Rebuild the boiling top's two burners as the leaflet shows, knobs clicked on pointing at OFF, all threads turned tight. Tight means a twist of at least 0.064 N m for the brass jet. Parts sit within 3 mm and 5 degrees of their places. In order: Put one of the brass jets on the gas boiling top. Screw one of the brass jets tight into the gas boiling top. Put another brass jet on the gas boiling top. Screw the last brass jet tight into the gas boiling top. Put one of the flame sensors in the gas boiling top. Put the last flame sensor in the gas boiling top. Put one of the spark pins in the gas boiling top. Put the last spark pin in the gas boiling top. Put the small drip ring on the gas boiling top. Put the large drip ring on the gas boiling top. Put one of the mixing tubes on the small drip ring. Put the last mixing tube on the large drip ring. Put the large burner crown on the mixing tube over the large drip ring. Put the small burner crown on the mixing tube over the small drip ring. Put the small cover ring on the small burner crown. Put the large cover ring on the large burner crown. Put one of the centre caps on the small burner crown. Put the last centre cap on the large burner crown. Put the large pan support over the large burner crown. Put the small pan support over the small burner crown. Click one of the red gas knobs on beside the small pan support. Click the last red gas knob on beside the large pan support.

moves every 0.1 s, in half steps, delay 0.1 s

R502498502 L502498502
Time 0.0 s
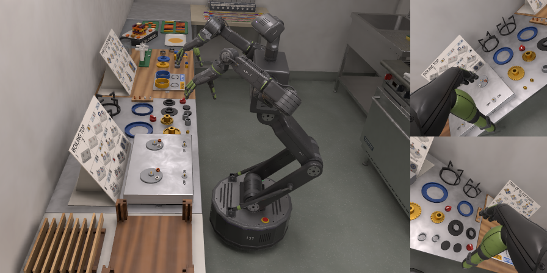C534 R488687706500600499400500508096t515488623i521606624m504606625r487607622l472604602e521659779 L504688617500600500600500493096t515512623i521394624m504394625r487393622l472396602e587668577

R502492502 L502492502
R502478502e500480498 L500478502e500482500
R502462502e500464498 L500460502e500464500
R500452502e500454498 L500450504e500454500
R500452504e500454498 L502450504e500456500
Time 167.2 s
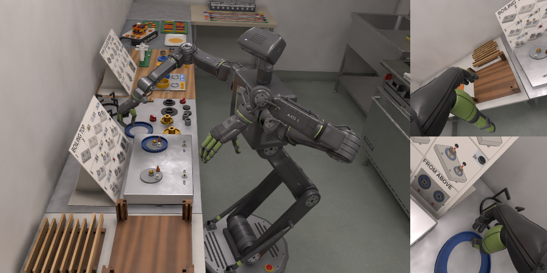C534 R416748648505600501404505474017t515531625i524562626m506562625r490540566l479539560e485676709 L521674495500600501595500531096t515512623i521394624m504394625r487393622l472396602e613656487

R482518516
hold
hold
hold
hold
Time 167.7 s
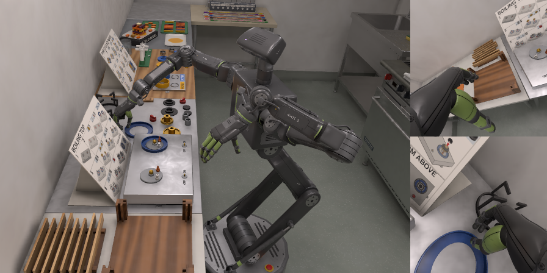C534 R411753652505600501404505474017t515531625i524562626m506562625r490540566l479539560e484678708 L521674495500600501595500531096t515512623i521394624m504394625r487393622l472396602e613656487

hold
R500496500
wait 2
R502498500
hold
R502500500
R502508500
R502516502500498498500
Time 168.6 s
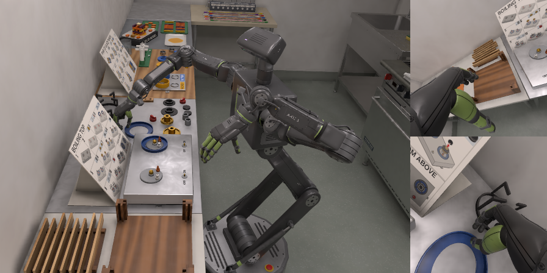C534 R411752652505600501404505474017t515531625i524562626m506562625r490540566l479539560e484678708 L521674495500600501595500531096t515512623i521394624m504394625r487393622l472396602e613656487

R502522502
R502520502500500500500t500506500i500494500m500495500
R502512500
R500506502t500506500i500493500m500495500
Rt500505500i500493500m500495500
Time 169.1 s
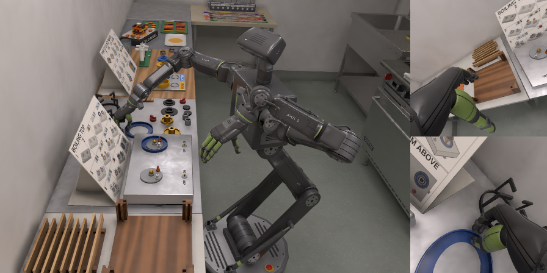C534 R411757652505600501404506473008t515535625i524558626m506559625r490540566l479539560e483680707 L521674495500600501595500531096t515512623i521394624m504394625r487393622l472396602e613656487

Rt500505500i500494500m500495500
Rt500506499m500495500
Rt501511496i498492497m500496498l500500499
Rt504532484i495482492m499488492r500500498l500500498
Rt508547468i492474485m498480485r500500497l500500497
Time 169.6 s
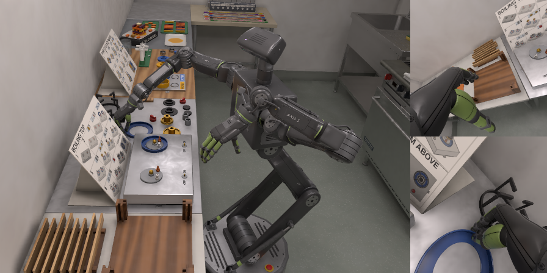C534 R410758652505600501404506473000t515540625i524553626m506552625r490540566l479539559e483680707 L521674495500600501595500531096t515512623i521394624m504394625r487393622l472396602e613656487

Rt509550463i492471483m497478484r500500497
R502498500i492470483m497478485r500500497l501500497
R502492500i491471483r500500497
R502480502r500500497l501501498e502486502
R504464500t509549463r500500497l500500498
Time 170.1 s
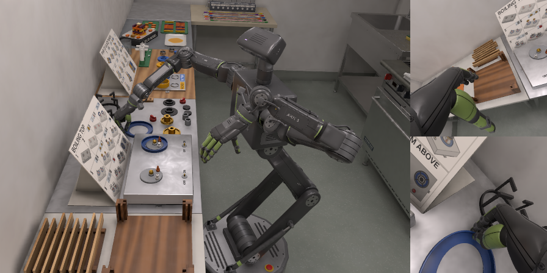C534 R411757652505600501404505473000t515542624i524551626m507552624r490540561l479539555e483680707 L521674495500600501595500531096t515512623i521394624m504394625r487393622l472396602e613656487

R508454497500498500500
R520440484500496500500r500501497l500500498
R536426466500496500500
R548426446500494500500
R554436429500494498500r499501499l500501499
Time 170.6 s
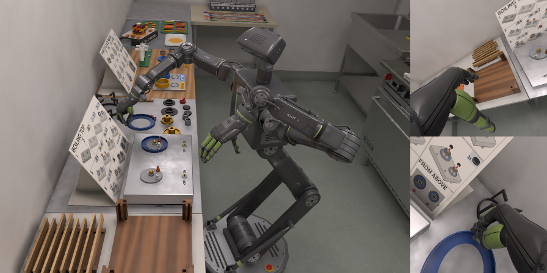C534 R416742647505600501404505471000t515542624i524551626m507552624r490541557l479540552e486675710 L521674495500600501595500531096t515512623i521394624m504394625r487393622l472396602e613656487

R553448418502494498500
R548458410e475468460
R544464405500496500500r500502499l500501499e470468447
R539470401500496500500e467472437
R535474397500496498500e463478426
